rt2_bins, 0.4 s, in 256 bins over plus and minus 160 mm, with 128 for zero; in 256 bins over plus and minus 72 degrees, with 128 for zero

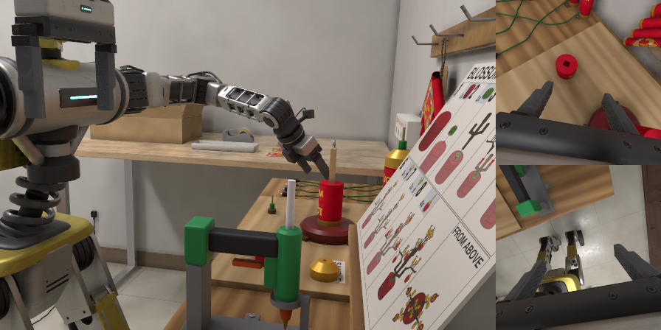R 275 -220 353, 0 0 -100, 0 -100 0, 110. L 447 499 142, 43 48 -77, 74 -67 0, 80. Base. Camera 643 -654 392, -31 93 -20, 95 33 2

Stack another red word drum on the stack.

0 128 128 128 128 128 128 0 145 184 105 129 127 109 71 128 128 128
